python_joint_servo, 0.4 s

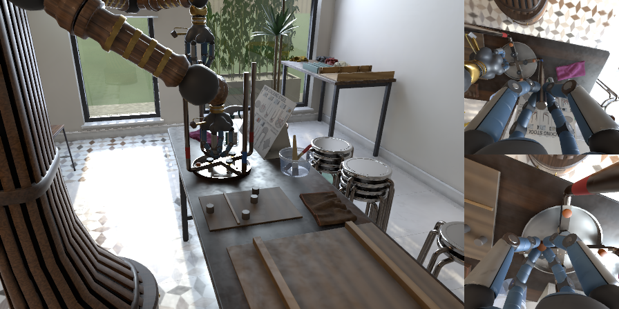R joints 13 58 -97 84 57 -82 12, 595 85 110, 1 -4 -100, 44 90 -3, 15, tips 0 -18 178, 18 0 177, 0 17 177, -17 0 177. L joints 66 85 -90 122 86 -93 21, 571 314 423, 0 0 -100, -82 57 1, 14, tips 0 16 179, 17 0 179, 1 -17 180, -17 0 179. Torso joints 502. Base. Camera 301 -1199 685, 24 88 -40, 96 -26 1
right.servo_j([0.234, 1.004, -1.701, 1.468, 0.992, -1.439, 0.209])
right.gripper.move(0.015)
right.move_thumb(0.000, -0.018, 0.178)
right.move_index(0.018, 0.000, 0.177)
right.move_middle(0.000, 0.017, 0.177)
right.move_ring(-0.017, 0.000, 0.177)
left.servo_j([1.147, 1.485, -1.564, 2.127, 1.499, -1.625, 0.367])
left.gripper.move(0.014)
left.move_thumb(0.000, 0.016, 0.179)
left.move_index(0.017, 0.000, 0.179)
left.move_middle(0.001, -0.017, 0.180)
left.move_ring(-0.017, 0.000, 0.179)
torso.move(0.502)
base.move(0.000, 0.000, 0.000)

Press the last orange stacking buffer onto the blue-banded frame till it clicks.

right.servo_j([0.071, 1.063, -1.694, 1.232, 0.980, -1.474, 0.163])
right.gripper.move(0.000)
right.move_thumb(0.000, -0.011, 0.174)
right.move_index(0.007, 0.000, 0.172)
right.move_middle(0.000, 0.007, 0.172)
right.move_ring(-0.007, 0.000, 0.172)
left.servo_j([1.145, 1.486, -1.562, 2.128, 1.501, -1.627, 0.371])
left.gripper.move(0.000)
left.move_thumb(-0.001, 0.004, 0.172)
left.move_index(0.002, 0.001, 0.170)
left.move_middle(0.000, 0.000, 0.170)
left.move_ring(-0.001, 0.000, 0.170)
torso.move(0.501)
